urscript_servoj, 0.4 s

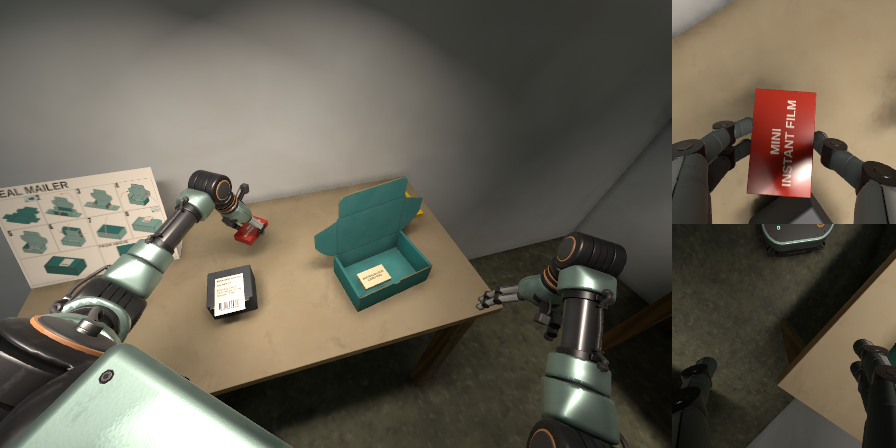R joints 34 -2 76 3 -111 -83, 579 -204 133, -2 8 -100, 9 99 7, 126, tips 0 -75 146, 12 74 147, -12 74 147. L joints 14 46 82 45 -77 88, 551 528 126, 36 3 -93, 7 -100 0, 53, tips 0 34 145, 12 -35 147, -12 -37 146. Torso joints 837. Base. Camera 128 37 750, 63 30 -71, 43 -90 0
servoj([0.5934, -0.0337, 1.3312, 0.0544, -1.9417, -1.4426]) # right
rq_move(0) # right
set_thumb([0.000, -0.075, 0.146]) # right
set_index([0.012, 0.074, 0.147]) # right
set_middle([-0.012, 0.074, 0.147]) # right
servoj([0.2374, 0.7964, 1.4303, 0.7819, -1.3390, 1.5418]) # left
rq_move(149) # left
set_thumb([0.000, 0.034, 0.145]) # left
set_index([0.012, -0.035, 0.147]) # left
set_middle([-0.012, -0.037, 0.146]) # left
set_torso([0.837])
set_base([0.000, 0.000, 0.0000])

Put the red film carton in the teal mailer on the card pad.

servoj([0.5947, -0.0336, 1.3283, 0.0542, -1.9401, -1.4427]) # right
set_middle([-0.012, 0.073, 0.147]) # right
servoj([0.0175, 0.8681, 1.7734, 0.8856, -1.3661, 1.5579]) # left
rq_move(179) # left
set_thumb([0.000, 0.021, 0.143]) # left
set_index([0.012, -0.021, 0.144]) # left
set_middle([-0.012, -0.032, 0.146]) # left
set_base([0.000, 0.000, -0.0001])
